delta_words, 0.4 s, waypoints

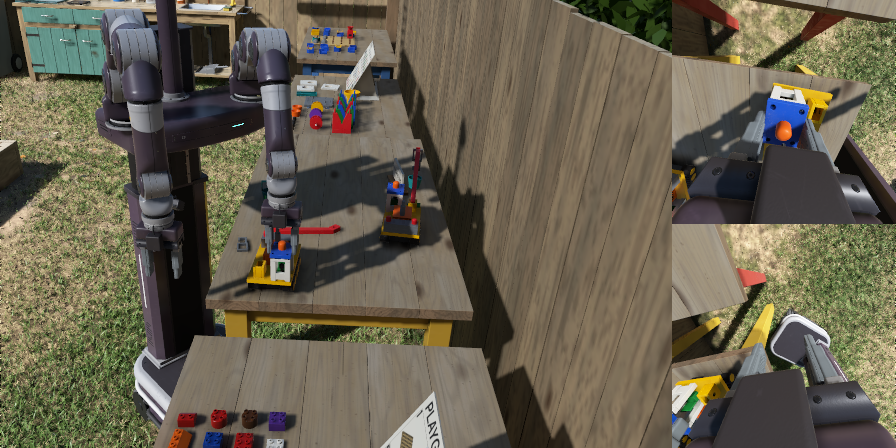R -374 756 1191, 0 100 0, -100 0 8, 56. L -106 747 1299, 0 100 0, -100 0 8, 51. Base. Camera 1677, 2 46 89, 100 -4 0

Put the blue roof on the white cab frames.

R right 0 close 1 L down 2 open 10 B500500500
